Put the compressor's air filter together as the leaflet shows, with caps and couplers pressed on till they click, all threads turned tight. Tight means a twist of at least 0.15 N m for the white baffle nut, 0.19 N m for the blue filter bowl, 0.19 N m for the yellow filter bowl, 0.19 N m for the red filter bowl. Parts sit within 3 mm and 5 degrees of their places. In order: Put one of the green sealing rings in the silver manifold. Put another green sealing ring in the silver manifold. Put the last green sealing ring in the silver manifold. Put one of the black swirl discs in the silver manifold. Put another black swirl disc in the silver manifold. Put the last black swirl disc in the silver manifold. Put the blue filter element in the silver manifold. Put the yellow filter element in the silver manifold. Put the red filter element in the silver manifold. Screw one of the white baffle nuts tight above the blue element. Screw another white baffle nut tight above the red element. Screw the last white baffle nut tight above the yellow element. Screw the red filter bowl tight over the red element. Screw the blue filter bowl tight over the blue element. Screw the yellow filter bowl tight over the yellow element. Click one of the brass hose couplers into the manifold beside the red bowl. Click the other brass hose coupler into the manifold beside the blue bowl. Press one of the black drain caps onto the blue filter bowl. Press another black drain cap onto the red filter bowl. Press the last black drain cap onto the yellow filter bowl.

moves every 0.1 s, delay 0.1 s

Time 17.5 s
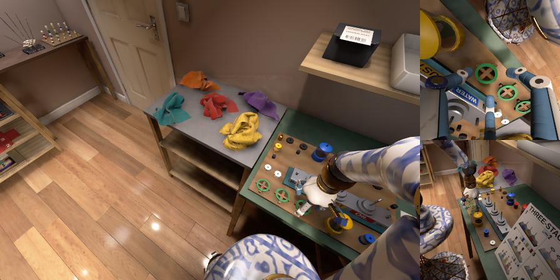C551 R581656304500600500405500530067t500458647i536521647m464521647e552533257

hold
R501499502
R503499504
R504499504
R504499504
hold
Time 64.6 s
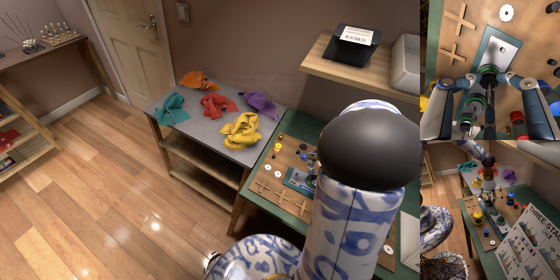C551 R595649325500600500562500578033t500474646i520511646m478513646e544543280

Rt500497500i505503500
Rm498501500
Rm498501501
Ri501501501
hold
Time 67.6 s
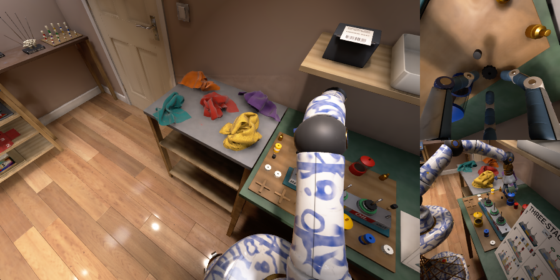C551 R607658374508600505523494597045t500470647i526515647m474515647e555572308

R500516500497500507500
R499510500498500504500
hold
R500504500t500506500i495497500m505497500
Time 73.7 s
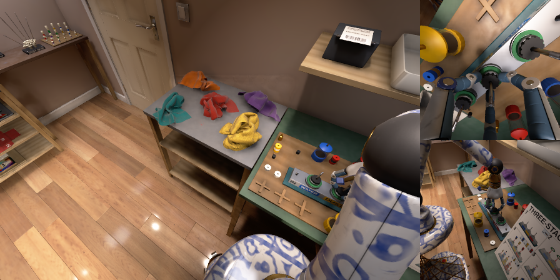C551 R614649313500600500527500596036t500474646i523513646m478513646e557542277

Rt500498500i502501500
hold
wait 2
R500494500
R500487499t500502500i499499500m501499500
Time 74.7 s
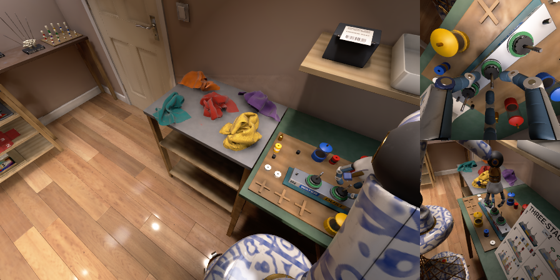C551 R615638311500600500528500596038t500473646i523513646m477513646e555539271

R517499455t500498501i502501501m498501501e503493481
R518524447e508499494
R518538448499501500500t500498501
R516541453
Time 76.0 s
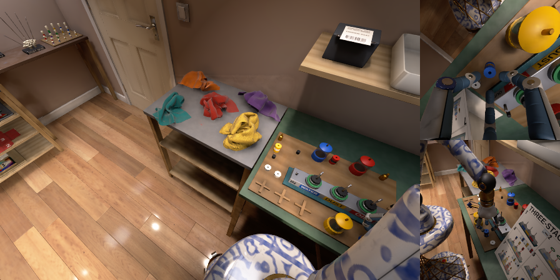C551 R626651279500600500528500596038t500472647i523513646m477513646e564538266

R499510500
R498518499
R497524499
R496524499
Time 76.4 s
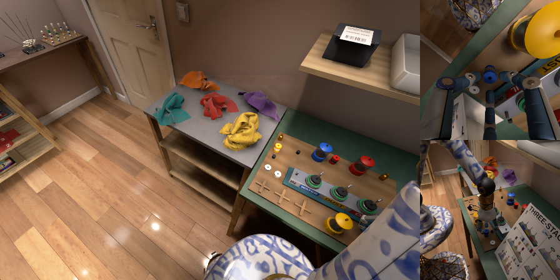C551 R626657279500600500528500596038t500472647i523513646m477513646e566539268

R497519499
R498511499
R499505499
hold
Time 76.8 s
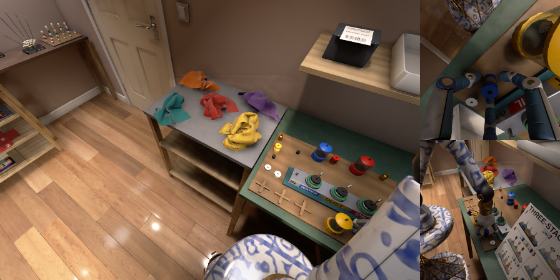C551 R625664278500600500528500596038t500472647i523513646m477513646e570542272

hold
Rt500503500i498499501m502499501
Rt500505500i496498501m503498501
Rt500505500i496498500m504498500
Rt500505500i495497500m505497500
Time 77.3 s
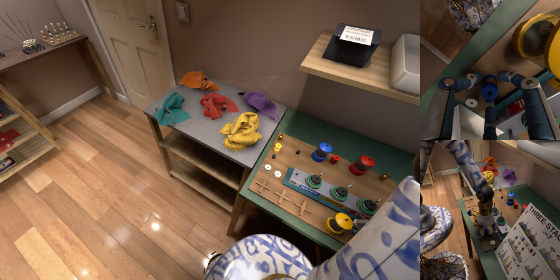C551 R625664278500600500528500596033t500476647i522513647m478512647e570542272

Rt500505500i495497500m505497500
Rt500503499i495497498m504497498
Rt500507497i490494496m509495496
Rt500511495i486492493m514492493
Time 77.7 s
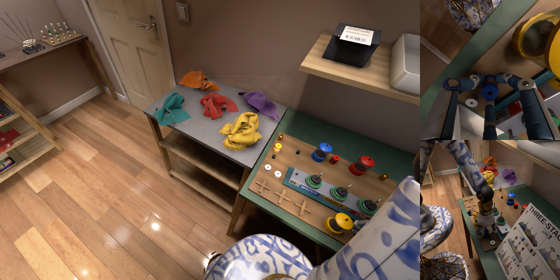C551 R625664278500600500528500596023t500480647i517510646m483510646e570542272

Rt500511495
hold
Rt500510496m513493493
hold
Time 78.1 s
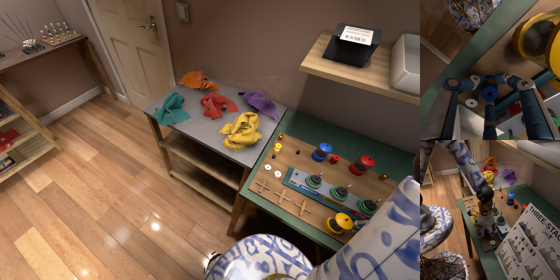C551 R625664278500600500528500596020t500482646i516509646m484509646e570542272

hold
R500496501
R499489503
R494476510
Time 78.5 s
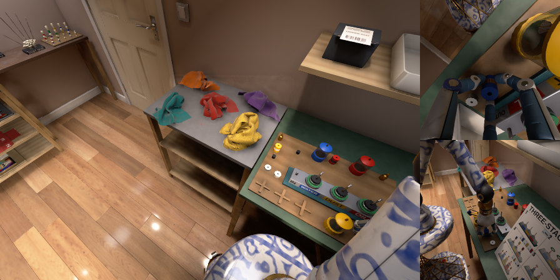C551 R625663278500600500528500596020t500482646i516509646m484509646e569542272

R488463519e473487485
R480455532500501500500e468486481
R474452543e470487478
R470454548500501500500
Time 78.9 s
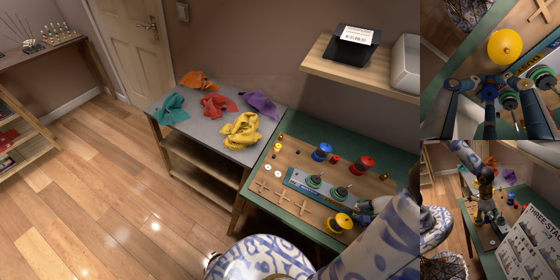C551 R618646289500600500529500596020t500482646i516509646m484509646e559537265

R469460549
R469474550500501501500
R469487549
R471496546501501501500
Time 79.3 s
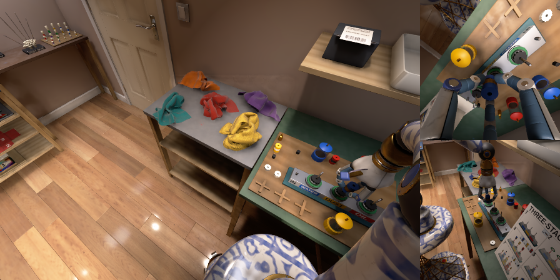C551 R605632310501600499530500595020t500482646i516509646m484509646e551534260

R476500538
R484502525
R491503513
R497502505
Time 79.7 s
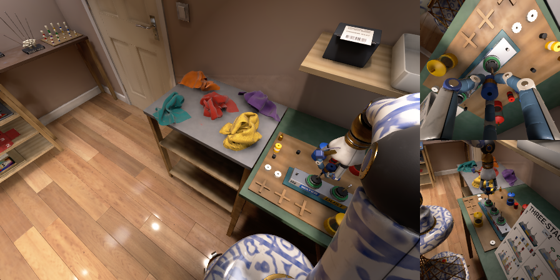C551 R596632324500600500531500595020t500482646i516509646m484509646e548537267

hold
R500500500i487494494m512492494
R500500500500501500500
hold
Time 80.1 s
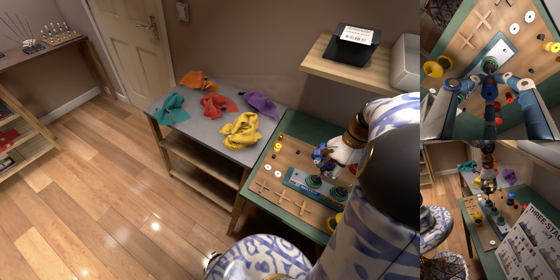C551 R595632325500600500531500595020t500482646i516509646m484509646e547537268

R500500500500500500500
hold
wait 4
R500502499499500500500
R500505499
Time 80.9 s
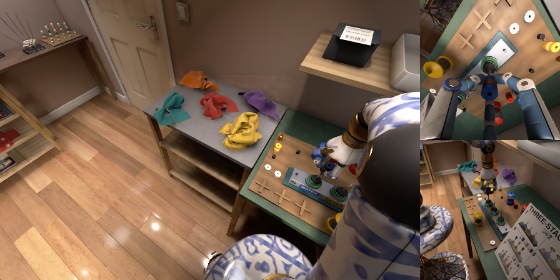C551 R595632325500600500532500595020t500482646i515509646m483509646e547537268

R500507499499500499500
R501508499
R500511500e497504509
R500515500i489494494m514492493
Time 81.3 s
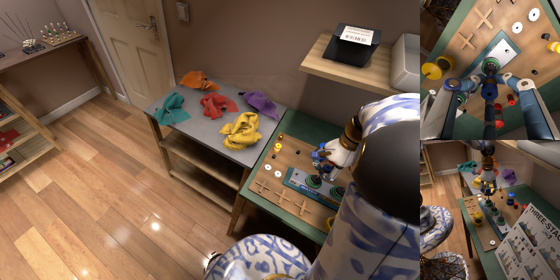C551 R595636324501600499532501595020t500482646i515509646m483509646e547538270

R500519500
R501521499
R500517500
R500511500
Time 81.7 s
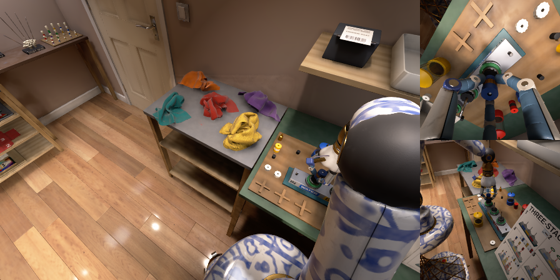C551 R595644324501600499532501595020t500482646i515509646m483509646e547540275

R500505499
R500502500
hold
R500500500
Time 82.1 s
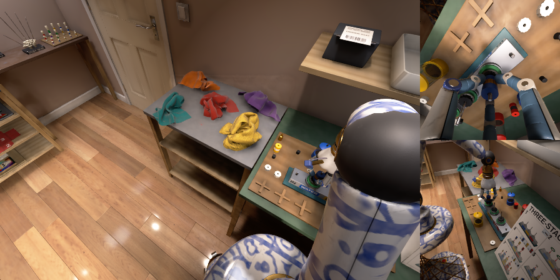C551 R595646324501600499532501595020t500482646i515509646m483509646e547541276

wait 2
Rt499507497i491495496m510494495
Rt500502499i497498499m504498499
Rt500499500i501500500m499500500
Rt500499500i501501500m499501500
Rt500498500i501501500m498501500
Rt500498500i502501500
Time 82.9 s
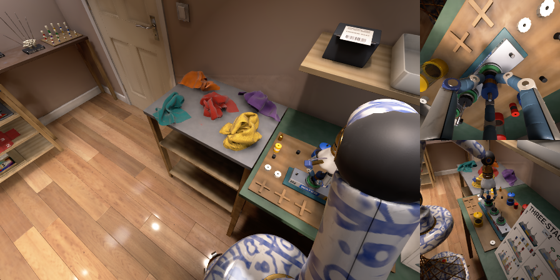C551 R595646324501600499532501595024t500481646i517510646m482510647e547541276

Rt500494500i505503500m495503500
Rt500494500i506503500
Rt500495500
hold
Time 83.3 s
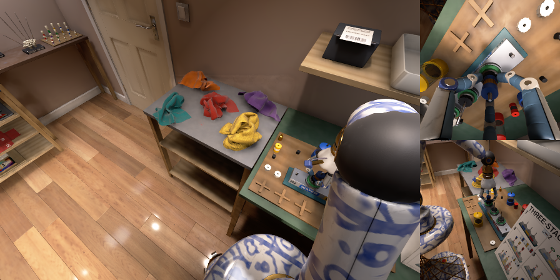C551 R595646324501600499532501595033t500475646i521512646m478512647e547541276

Rm499501500
Rt500499500
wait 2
R500495500
R500488500
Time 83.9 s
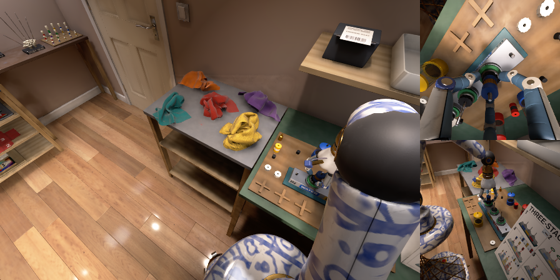C551 R595646324501600499532501595039t500472646i523513646m476514647e547541276

R498477503500498501500
R495470509500496501500
R489476522500490500500
R482487535500483500500
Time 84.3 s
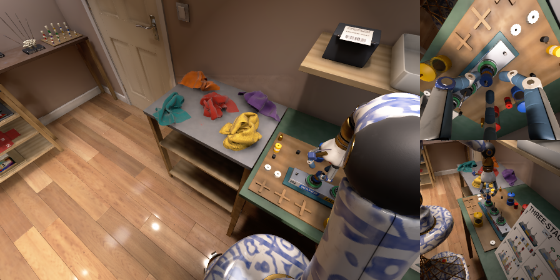C551 R594636327500600499527501596039t500472646i523513646m476514647e547539273

R477496545500479501500
R475502550500476501500e493517529
R473512552501475501500e493522533
R472523552501475501500
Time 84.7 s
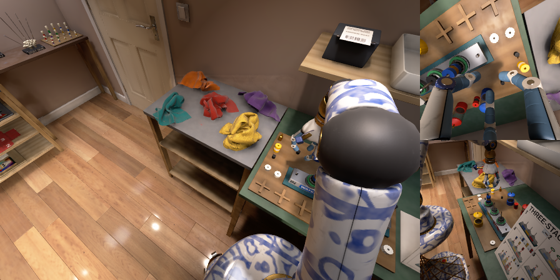C551 R584635347500600499494501600039t500472646i523513646m476514647e544544281

R476534547501477501500
R480538540502480501500
R486530527502487500500
R493517514501493500500
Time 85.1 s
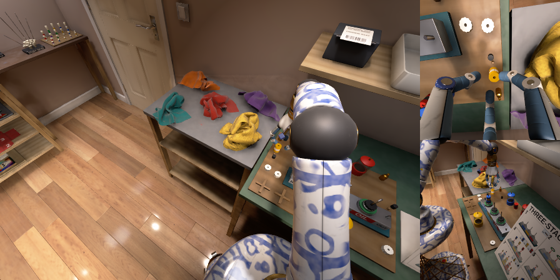C551 R573648366500600499462501593039t500472646i523513646m476514647e544557296

R497507505
hold
R500500500
hold
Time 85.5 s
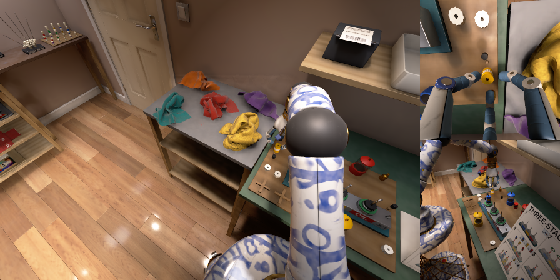C551 R572651369500600499459501591039t500472646i523513646m476514647e544560300

hold
hold
R502512500
R504525501
R505528501
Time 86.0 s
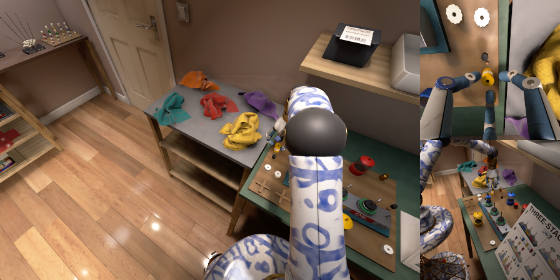C551 R573655369500600499459500591039t500472646i523513646m476514647e544561300

R505523500
R503513500
R501505500
hold
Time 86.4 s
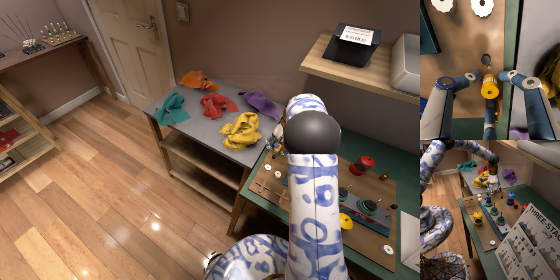C551 R574663369500600500459500591039t500472646i523513646m477514647e545565303

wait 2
Rt500505500i496498500m504497500
Rt500510500
Rt500504500i496498500m504497500
Rt500505500i496498500m504498500
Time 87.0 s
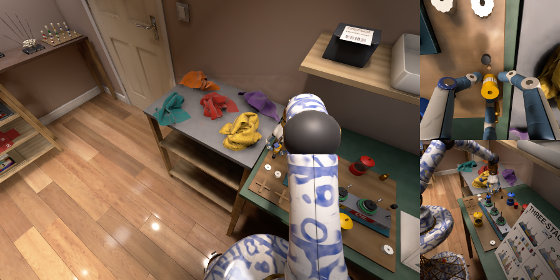C551 R574663369500600500459500591032t500477646i521512647m478512647e545565303

Ri496498500m504498500
Rt500501500i499499500m501499500
Rt500504498i494497497m506497497
Rt500508496i490494495m510494495
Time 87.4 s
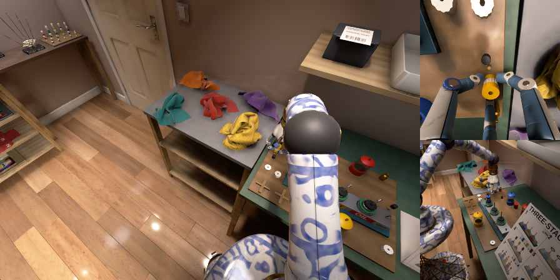C551 R574663369500600500459500591024t500481647i518511647m482510647e545565303

Rt500511495i487492493m513493493
Rt500508497i490494495m510495496
Rt500505498i492495496m507496497
hold
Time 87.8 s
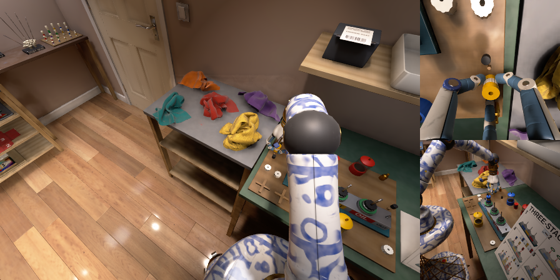C551 R574663369500600500459500591021t500483645i517510646m484509645e545565303

hold
R500495499t500506498
R502489498
R507475491e498486489
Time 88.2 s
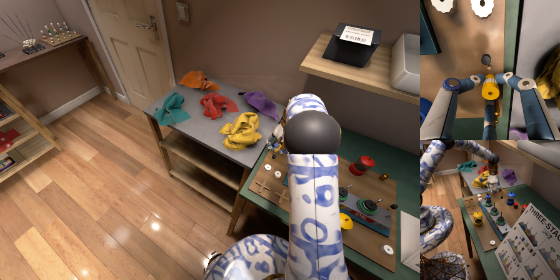C551 R574663369500600500459500591021t500482646i517510646m484509645e545564303

R514462481
R522454469
R529452460t500508496i490494495m510496496
R533455454t500509496i488493494m511495495
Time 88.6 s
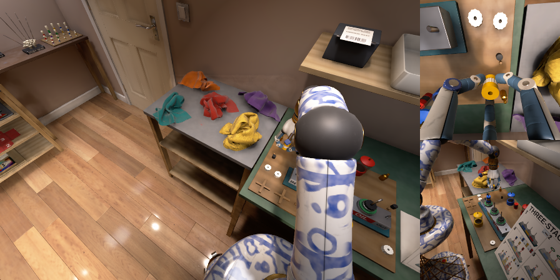C551 R580648361500600500459500591021t500482646i517510646m484509645e546555295

R534461452
R534475452i488492494m511494495
R535489452e508485474
R535496452e508489478
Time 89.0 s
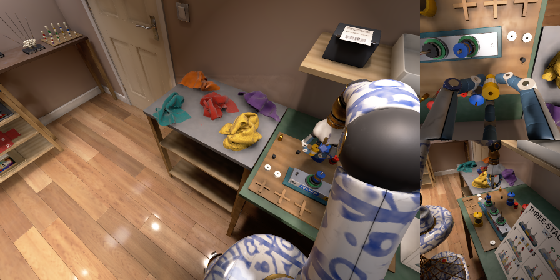C551 R594632341500600501459499591021t500483646i517510646m484509645e551542278

R534499453e509491479
R532499456e509493482
R527500463e507494486
R517501475
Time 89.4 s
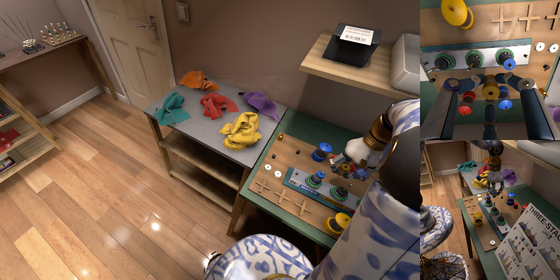C551 R609631321499600500459499591020t500483646i517509646m484509645e555538269

R509503487t500507497i489494495m509495496
R504502496500500499500t500506497i491495496m507496497
hold
hold
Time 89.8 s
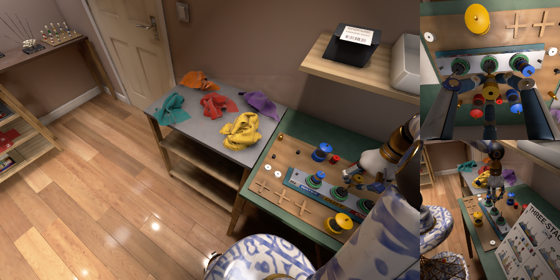C551 R614632313500600500459500591021t500483646i517510646m484509646e557537267

hold
hold
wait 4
R500502498
R500505497
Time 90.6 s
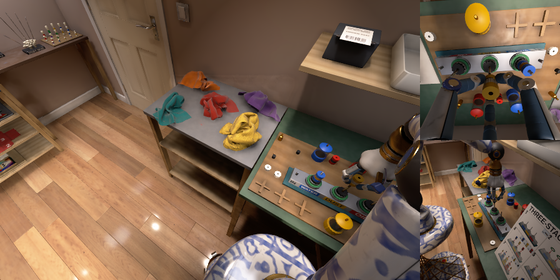C551 R614632313500600500459500591021t500482646i517510646m484509646e557537267

R500507498
R500508499
R500511499
R500515499
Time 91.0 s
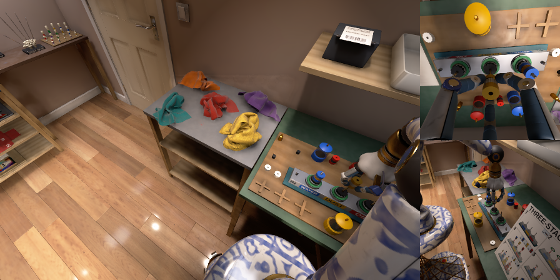C551 R614635313500600500459500591021t500482646i517510646m484509646e557537267

R500519500
R500521500
R500517499
R500511500
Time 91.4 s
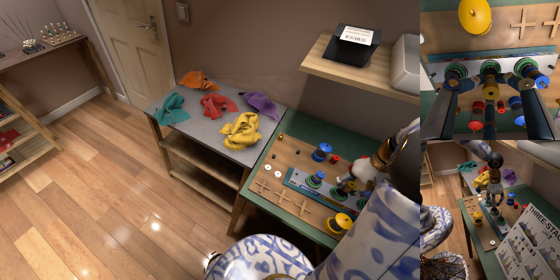C551 R614643313500600500459500591021t500483646i517510646m484509646e559539271

R500506500
hold
hold
hold
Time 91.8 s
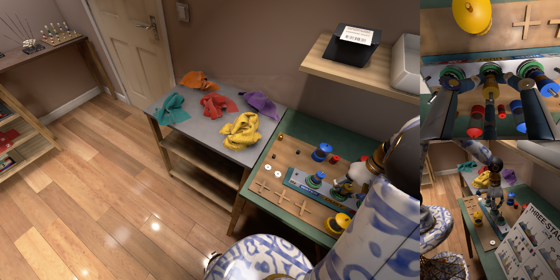C551 R614646313500600500459500591021t500482646i517510646m484509646e560540273

Rt500503499i496497498m504498498
Rt500499500i499500500m501500500
Ri501501500m499500500
Rt500499500i501501500m499501500
Rt500498500i502501500m498501500
Rt500497500i502501500m498502500
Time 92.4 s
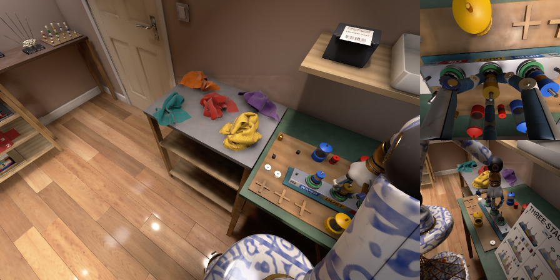C551 R614646313500600500459500591025t500481646i518511646m482510646e560540273

Rt500494500i505503500m495503500
Rt500494500i504502500m495503500
hold
Ri502501500
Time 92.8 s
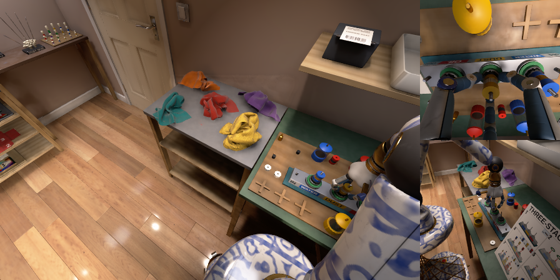C551 R614646313500600500459500591036t500474646i522513646m478513646e560540273

hold
Rt500499500
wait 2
R500488500497501501500
R500477501495501502500
R502475506495500502500
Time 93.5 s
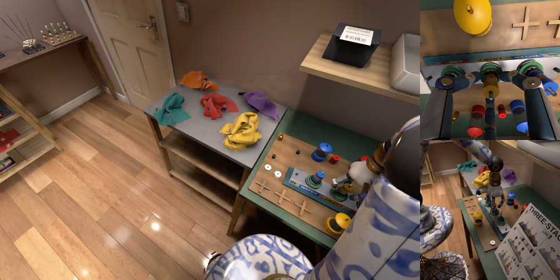C551 R614644312500600498460501591039t500473646i524514646m477514646e559540272

R506480511497498500500
R510490520500490499500
R514499528503482498500e506510516
R518509536506475496500e508512518
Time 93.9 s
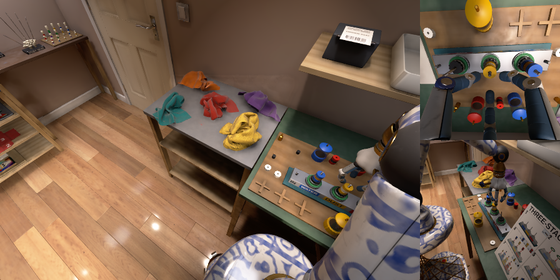C551 R617636317499600494454505589039t500473646i524514646m477514646e560541275

R519516540508470494500
R519520542508467493500
R519522543508466492500
R516523541507469491500
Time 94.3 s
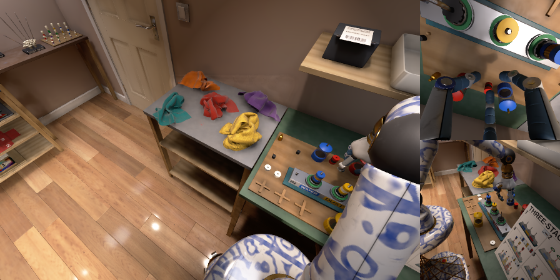C551 R625642335507600505421503561039t500473646i524514646m477514646e565547283

R513520537506473492500
R508515530503479496500
R504509523501485499500
R501504513501492500500
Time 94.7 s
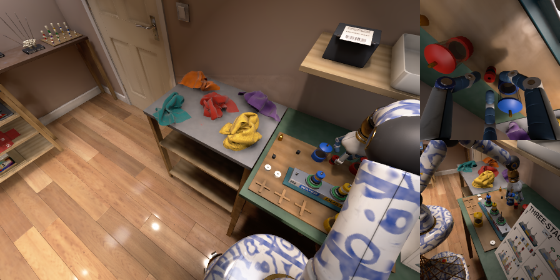C551 R631650351512598515404508525039t500473646i524514646m477514646e572555289

hold
hold
hold
hold
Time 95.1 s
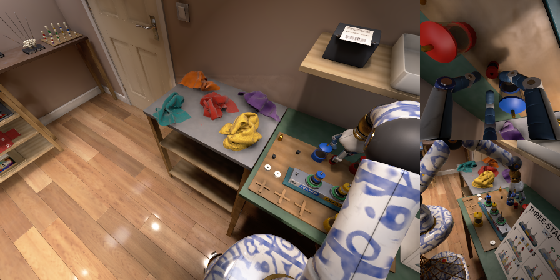C551 R631651355511598517402508519039t500473646i524514646m477514646e574557290

R500503500499500500500
R500506500497500501500
R500511500495500503500
R501515499494500504500
R501517499494500505500e507519513
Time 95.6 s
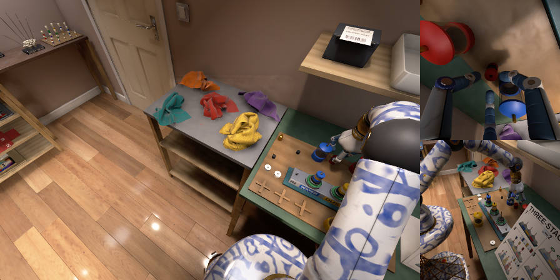C551 R631654354509599512402507518039t500473646i524514646m477514646e575559293

R501517499494500505500
R501515499494500504500
R501512499495500503500
R500508500497500502500
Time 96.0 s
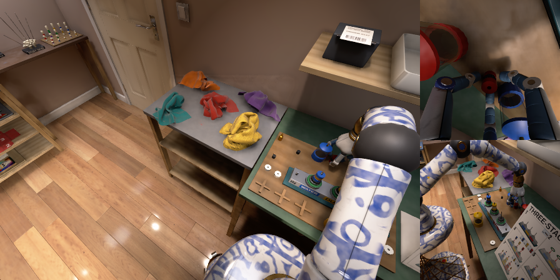C551 R631661354502600503402502518039t500473646i524514646m477514646e579568298

R500504500
hold
Rt500501500i498499500m502499500
Rt500507500i494496500m504498500
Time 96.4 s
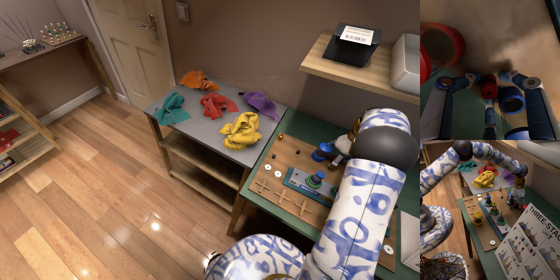C551 R631663354500600500402500518039t500473646i524514646m477514646e580570299

Rt500509500i492495500
Rt500503500i496498500m504498500
Rt500504500i496498500m504498500
Rm504498500
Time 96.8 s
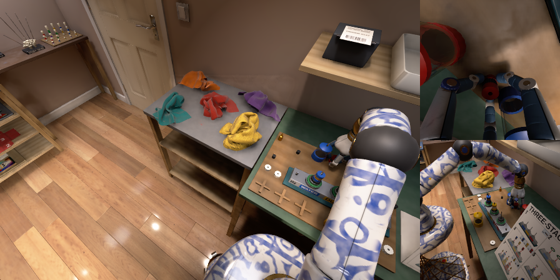C551 R631663354500600500402500518027t500480646i518510646m480512646e580570299

Rt500501500m501499499
Rt500503498i493496497m506496497
Rt500508496i488493494m511493494
Rt500509496i487493493m512493494
